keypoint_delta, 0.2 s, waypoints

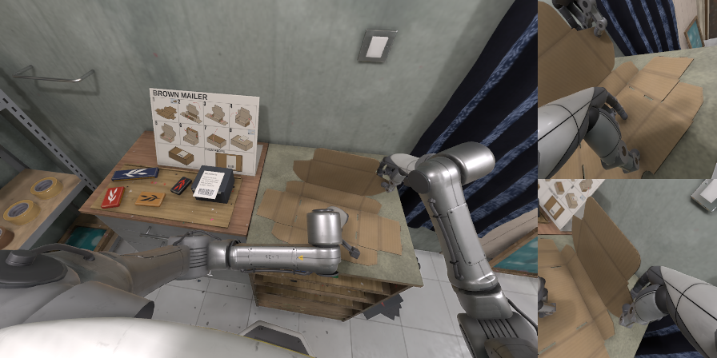R 348 521 409, -1 100 1, -19 -1 98, 0, tips 20 50 122, 18 70 123, 7 49 67, -11 47 60. L 203 657 315, 1 100 0, -58 0 -81, 39, tips 13 -12 130, 17 -87 132, 6 -47 80, -10 -43 71. Base. Head 15 50. Camera 1540, 0 77 64, 100 0 0

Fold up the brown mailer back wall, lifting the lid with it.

R515505546510499480501502487t499496500i499503500m500499500r500500500 L499512501497499499491502492t500500500i500504501m500500500r500500500 B500500500
